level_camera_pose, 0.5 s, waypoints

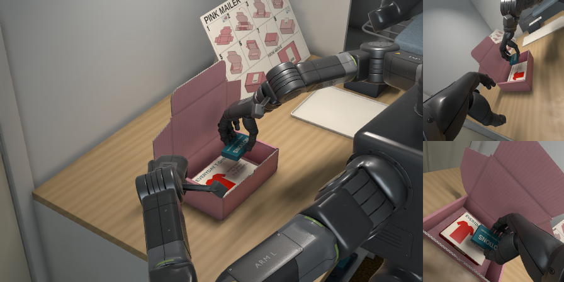R 68 932 1260, 0 100 0, -88 0 48, 40, tips 16 18 124, 21 73 125, 4 73 125, -13 72 122, -27 70 109. L -65 872 1008, 1 94 34, -4 34 -94, 73, tips 15 -2 125, 24 -90 126, 7 -91 125, -10 -40 66, -21 -39 60. Base. Camera 1044, 0 59 81, 100 0 0
R517733565500600500412500548040t500500500i500500500m500500500r500500500l500500500 L484718502501594534496534406073t500500500i500500500m500500500r500500500l500500500 B500500500

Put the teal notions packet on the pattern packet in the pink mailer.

R511733559500600500420500561026t500511498i500494499m500497499r500498500
